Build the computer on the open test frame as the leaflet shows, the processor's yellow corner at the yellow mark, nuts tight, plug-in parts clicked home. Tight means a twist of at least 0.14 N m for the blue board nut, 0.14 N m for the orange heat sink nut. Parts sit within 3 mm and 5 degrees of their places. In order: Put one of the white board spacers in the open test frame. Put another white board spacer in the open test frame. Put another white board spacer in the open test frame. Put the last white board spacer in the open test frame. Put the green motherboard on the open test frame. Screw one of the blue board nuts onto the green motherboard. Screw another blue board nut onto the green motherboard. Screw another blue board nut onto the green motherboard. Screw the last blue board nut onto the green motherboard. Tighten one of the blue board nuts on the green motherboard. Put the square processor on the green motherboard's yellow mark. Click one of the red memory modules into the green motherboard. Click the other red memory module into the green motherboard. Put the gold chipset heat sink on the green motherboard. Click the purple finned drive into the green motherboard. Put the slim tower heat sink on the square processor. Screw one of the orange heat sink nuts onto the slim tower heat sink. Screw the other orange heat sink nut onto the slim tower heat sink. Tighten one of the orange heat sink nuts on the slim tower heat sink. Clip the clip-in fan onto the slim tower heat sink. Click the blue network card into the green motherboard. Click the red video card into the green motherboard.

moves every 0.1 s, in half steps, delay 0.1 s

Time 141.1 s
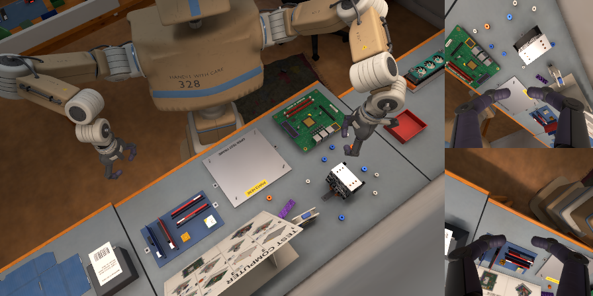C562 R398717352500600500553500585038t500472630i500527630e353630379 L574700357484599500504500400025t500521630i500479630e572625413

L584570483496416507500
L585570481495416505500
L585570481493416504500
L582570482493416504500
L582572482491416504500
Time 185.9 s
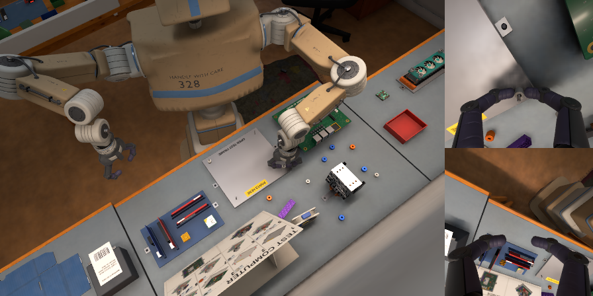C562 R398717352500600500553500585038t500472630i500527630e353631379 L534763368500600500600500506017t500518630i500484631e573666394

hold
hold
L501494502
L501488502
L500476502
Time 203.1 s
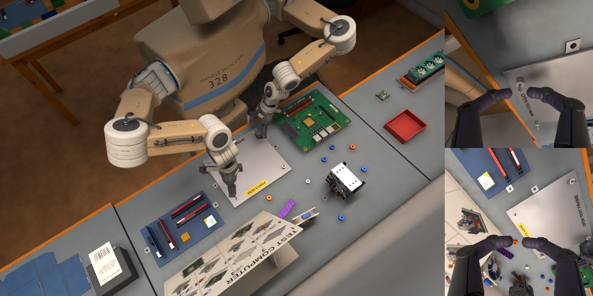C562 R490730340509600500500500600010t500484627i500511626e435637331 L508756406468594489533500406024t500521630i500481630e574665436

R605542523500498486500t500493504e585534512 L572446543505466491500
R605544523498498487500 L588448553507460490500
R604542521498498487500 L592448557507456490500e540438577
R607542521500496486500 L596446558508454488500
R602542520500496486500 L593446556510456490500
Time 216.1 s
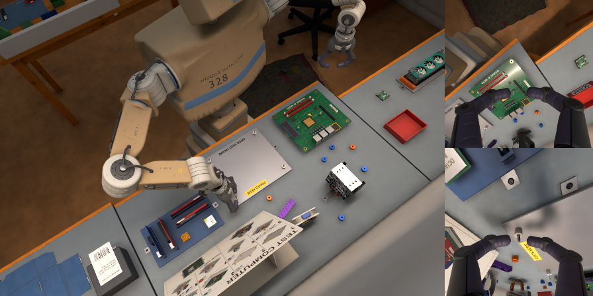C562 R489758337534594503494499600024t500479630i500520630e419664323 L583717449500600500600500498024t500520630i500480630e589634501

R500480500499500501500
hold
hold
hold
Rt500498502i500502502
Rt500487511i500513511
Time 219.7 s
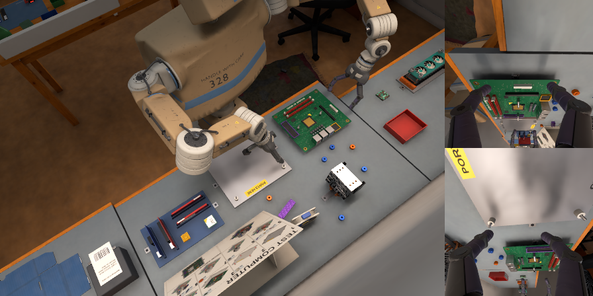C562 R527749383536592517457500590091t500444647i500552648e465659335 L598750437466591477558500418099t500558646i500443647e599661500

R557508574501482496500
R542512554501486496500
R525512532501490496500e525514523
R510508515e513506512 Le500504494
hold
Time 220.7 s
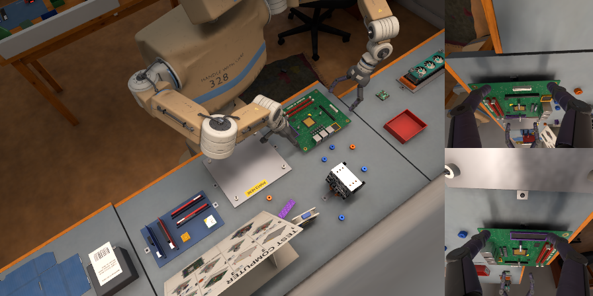C562 R540752398535591522446500584100t500442646i500558647e480663347 L598751437465591477555500416099t500558646i500443647e599662498

L497496500
hold
R496496499
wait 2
R497498500
hold
R497500500
R496506502 L494504503
R494512503 L493512504
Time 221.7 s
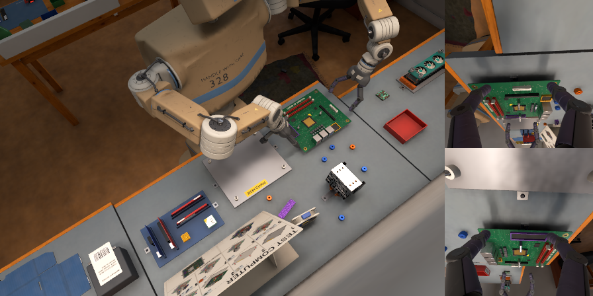C562 R539752397536591522446500584100t500442646i500558647e479664347 L598751437465591477555500416099t500558646i500443647e599662498

R493522504500498500500 L492524503500498500500
R496530504 L490528502
R500528506 L489526497
R507516507 L486516495
R509506508 L484506493
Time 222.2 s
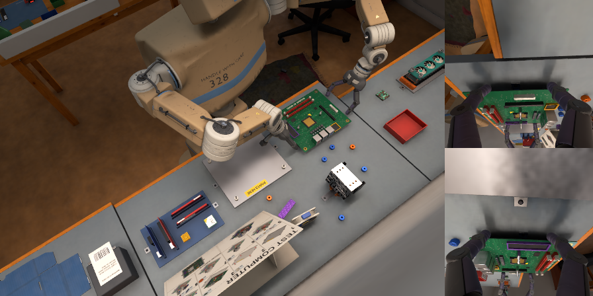C562 R540759399535591523445500583100t500442646i500558647e481668348 L596758437465591476556500417099t500558646i500443647e599665498

R509498508 L487498493
R506496506 L489496495
R506496506 L489496495t500501500
hold
hold
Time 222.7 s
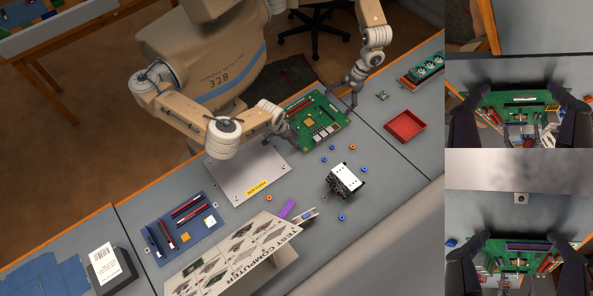C562 R541760399534591522445500584100t500441646i500558646e482670350 L595759436466591476556500417100t500558646i500442646e599666497

hold
R504488507 L490492496
R503482506 L489484495
R499472501 L484474491
R491464497 L478466485
R477462489 L465464475i500500501
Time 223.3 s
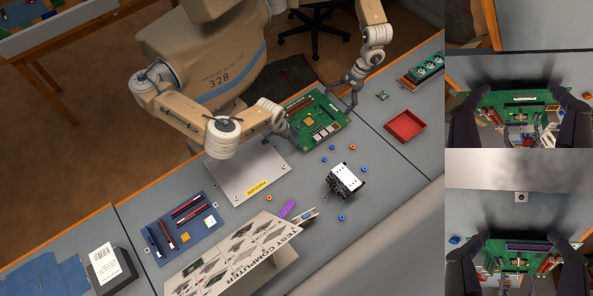C562 R540757399535591522445500584100t500441646i500558646e482668349 L594756436466591477556500417100t500559646i500442646e599665498

R464466480t500501500 L451466467
R448472467e458476460 L437474456
R437480459e449482455 L425482448
R432488455e441492452 L419488443
R428492451i500500501e431496451 L414492440
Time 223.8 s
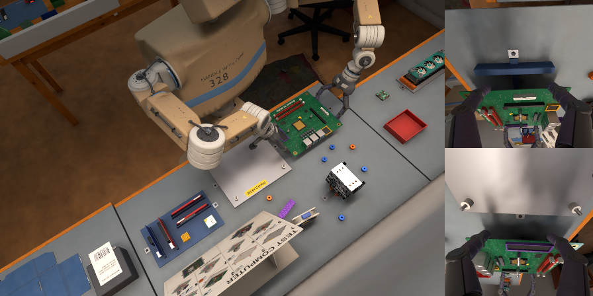C562 R527751390535591522445501584100t500441646i500558646e472662340 L581751426466591477556500417100t500558646i500442647e599663494

R427496452e427496455 L415496441
R425494451 L415492441t500501499
R425494451 L415492441i500500499
R427494452 L414494443
R425494451t500506501i500494501 L415494441t500501500
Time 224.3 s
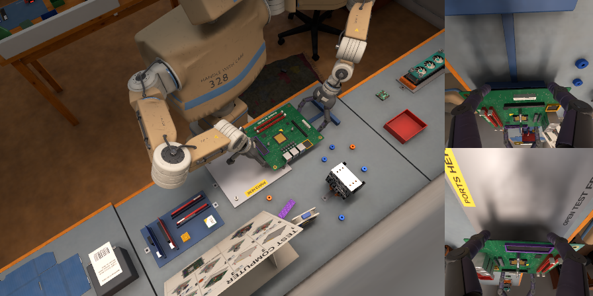C562 R507751376535591522445500584100t500441646i500558647e451661327 L561751412466591477556500417100t500559645i500442647e598664479

R425494451t500513501i500483501 L415494441
R425494451t500519501i500473500e396498487 L415494441e471500420
R428494454t500513500i500479499e401500497 L418494444
R427496452t500502500i500494500e393504503 L418496444
R428498454t500494500i500507500e394512510 L421498447
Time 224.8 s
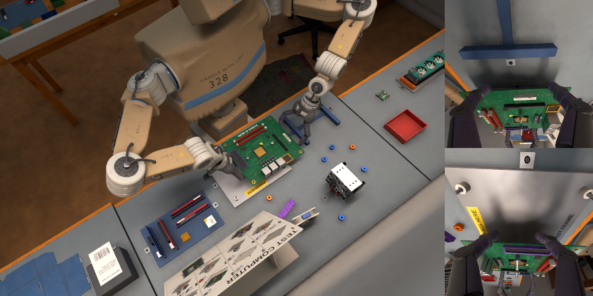C562 R487751362535591523445500584062t500457647i500536647e423662323 L541751398466591477556500417101t500559646i500442646e592665459

R437502459500500500500t500492500i500511500e408522515 L429500452
R450504466t500492500i500511500 L440502459t500500501i500500501
R465506478t500493500i500510500 L458504471
R481502488t500494499i500509499 L473502482
R493500499i500507499
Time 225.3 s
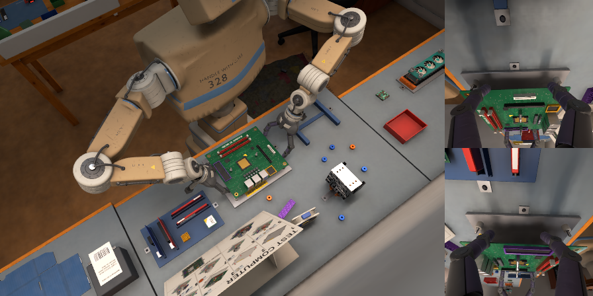C562 R473753352535591523446500584083t500448647i500547648e401666326 L527753388466591477556500417101t500559647i500442647e582667444

Rt500497499i500506499 L493496496
Rt500497500 Lt500495500i500507501
Ri500504500 L496494499t500488501i500518501
Ri500504500 Lt500481500i500528500
Lt500485500i500522499
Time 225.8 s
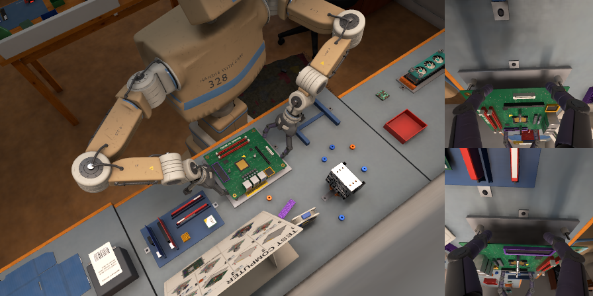C562 R472753352535591523446500584092t500444647i500553647e399667327 L526753387465591477556500417087t500553647i500450648e581668443

R504494504 Lt500496500i500507500
Lt500504500i500494500
Lt500507500i500488501
Lt500508499i500487500
Lt500508500i500488500
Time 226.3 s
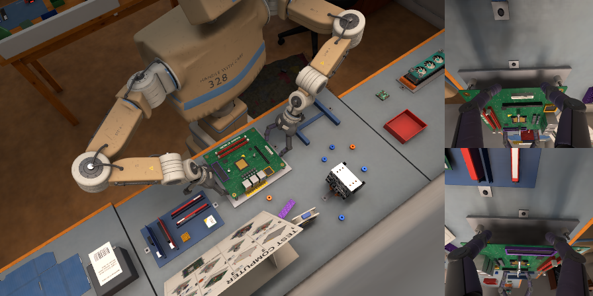C562 R472753352535591523445500584095t500444647i500556647e399667327 L526753387466591477556500417072t500548647i500459648e581668443

Lt500506499i500489499
Lt500502499
Lt500505499i500488498
Li500488498
Li500488498
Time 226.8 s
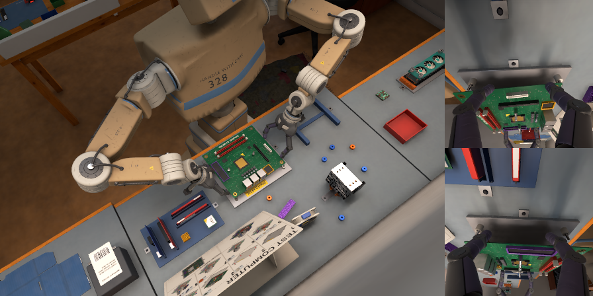C562 R473753352535591523445500583096t500443647i500556647e399667327 L526753387465591477555500417095t500556646i500445647e581668443

Li500494499
Rt500499499i500502499 Li500500501
L500498503500500500500i500504501
Rt500499500 Li500505501
hold
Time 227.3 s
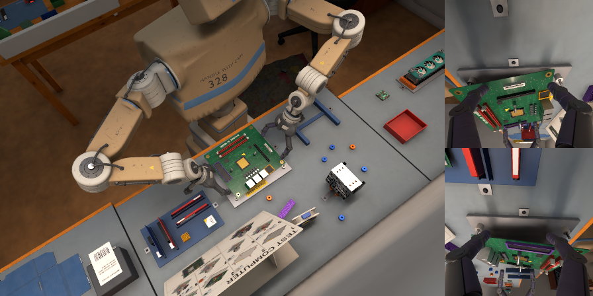C562 R473753352535591523445500584098t500442646i500557646e399667327 L525753387465591477555500417103t500559646i500439646e581668443

Ri500501500
R496498499 L499498510501498501500
R491498497499498501500 L495498520504498501500
R490494499499496510500 L491500530510496501500
R493492499498494520500 L490500537513496501500
R497492503495490531500 L488502541513496504500
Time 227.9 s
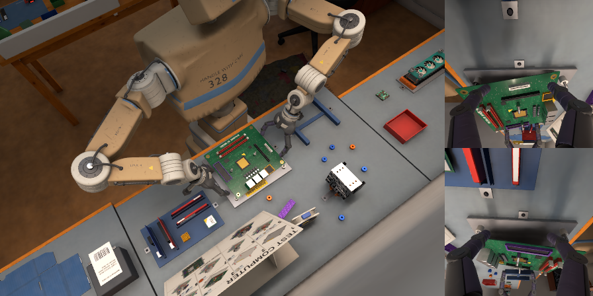C562 R471753351533592523444499583100t500442646i500558646e400666327 L524753390465591479557503418101t500559646i500441646e582668443

R503490508495488537500 L488502541513494504500
R504490510495490534500 L488504538513494504500
R503492506495494526500 L488508533511496503500
L489512523
R499496504 L492514512
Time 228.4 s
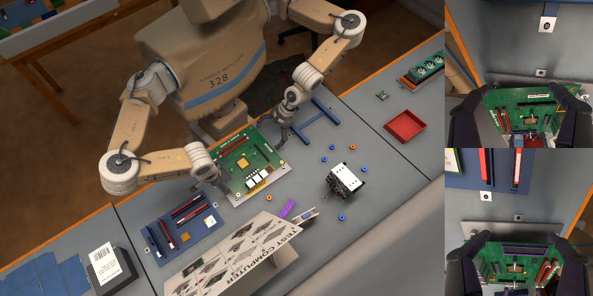C562 R471752352505598521440486579100t500442646i500558646e421659323 L521755399463592488560514421101t500559646i500441646e582670444

L494512506
L497508503
R500498503501500501500
hold
hold
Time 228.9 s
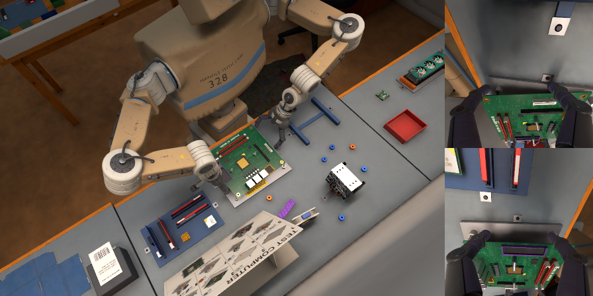C562 R471751352503598521440485578100t500442646i500558646e423659323 L520758401463592489560515422101t500559646i500441646e582672444

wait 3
L500498503
R503496503 L502498504
hold
R502498504
L501498501
hold
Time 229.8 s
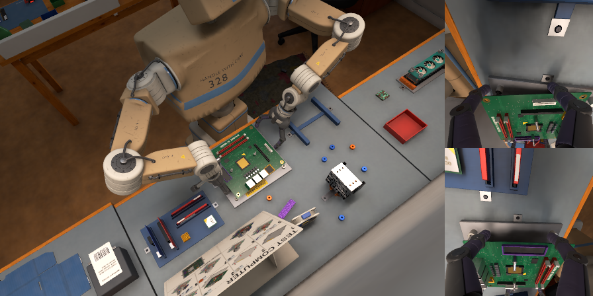C562 R471752352503598521440485578100t500442646i500558646e423659323 L520758401463592489560515422101t500559646i500441646e582672444

R500496503 L500498503
R502496504 L496498502
R503496506 L493498499
R503498506 L490498496
R504498507 L489498495501500501500
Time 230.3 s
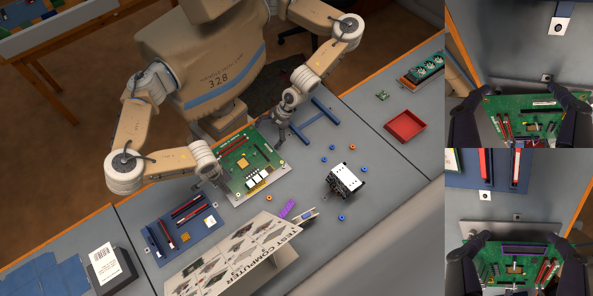C562 R472751353503598521440485578100t500442646i500558646e424659323 L520758401463592488560514422101t500559646i500441646e582672444

R507498507 L489500495
R507498507 L489500495t500499501
R507498507 L489500495i500501500
R507498510 L487500493
R507498510
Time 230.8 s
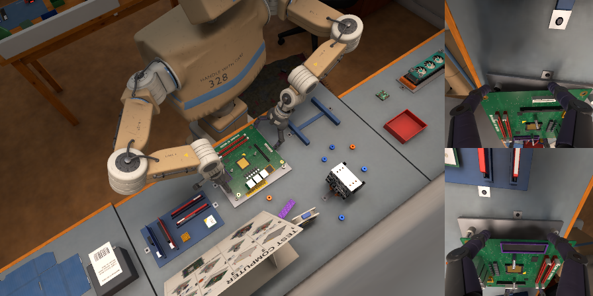C562 R473752354503598521440485578100t500442646i500558646e426659323 L519757399464593488562514422101t500559646i500441646e580672442

L486500495
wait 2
R507496507500500497500 Li500502501
L486496495500502503500
R506496508498500493500 L486492495499502499500
R504494510498500490500 L486488495497502497500
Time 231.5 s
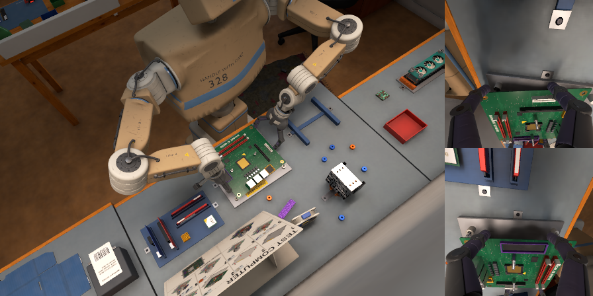C562 R473752354503598520440485578100t500441646i500558646e426659323 L519757399465593488562513423101t500559646i500441647e580671442

R505496510498500487500i500501501 L486482495496502493500i500502500
R505496510498498484500 L487480496495502490500t500499500
R506498511497498483500t500501499 L489480497494502489500
R506498511497500483500 L490480496494502489500
R506498511497500486500 L490482493493504490500
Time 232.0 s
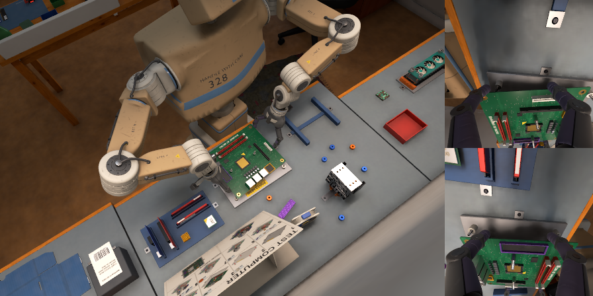C562 R472752354512598518438493578101t500441646i500559647e419660323 L518755399474596487563507423100t500558646i500442647e577668438

R504498510498502487500 L493486490496506493500
R506498508500506492500i500499500 L497490486496508496500
R506498506500506494500t500501501 L499494480496510499500
R507498507500508497500i500499499 L501496479496512502500
R506498508500508497500 L499496480497512503500
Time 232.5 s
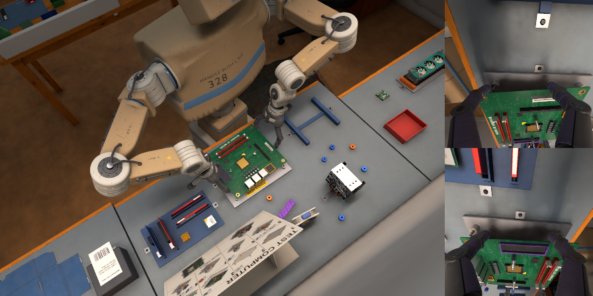C562 R472753353520597516441499581101t500441645i500559647e413663323 L519753398480597486561501421100t500558646i500442647e574665436

R506496508500506497500 L498496484499510501500t500501500
Ri500499500 L494496489497508500500
L491496492
hold
L490494496497504503500
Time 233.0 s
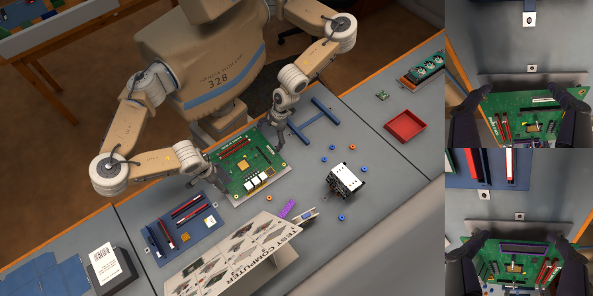C562 R472754353521597514445499584101t500441646i500558646e412663323 L521754395480597487557501417100t500559646i500442646e574665436

Lt500500499
Rt500502500
Rt500502501 Li500502501
hold
Rt500502501
hold
Lt500501501
Rt500502500i500500501 Li500501500
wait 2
